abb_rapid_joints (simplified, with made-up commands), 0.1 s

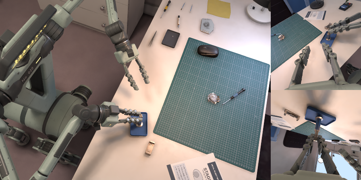R joints 83 42 -71 125 -129 66 -127, 584 3 94, 70 47 -55, -56 83 1, 14. L joints 140 64 -123 130 -96 45 41, 545 141 129, 66 -40 -64, -52 -86 0, 45. Torso joints 150. Camera 666 -376 1010, -13 47 -87, 93 37 6
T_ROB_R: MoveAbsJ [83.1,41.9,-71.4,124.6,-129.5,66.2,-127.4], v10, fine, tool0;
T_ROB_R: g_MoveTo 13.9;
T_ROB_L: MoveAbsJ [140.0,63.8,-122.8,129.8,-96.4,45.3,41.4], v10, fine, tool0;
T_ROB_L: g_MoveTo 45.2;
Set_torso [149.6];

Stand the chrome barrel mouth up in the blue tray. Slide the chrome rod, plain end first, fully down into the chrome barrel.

T_ROB_R: MoveAbsJ [82.4,42.2,-71.6,124.6,-129.8,65.3,-127.9], v50, fine, tool0;
T_ROB_R: g_MoveTo 24.0;
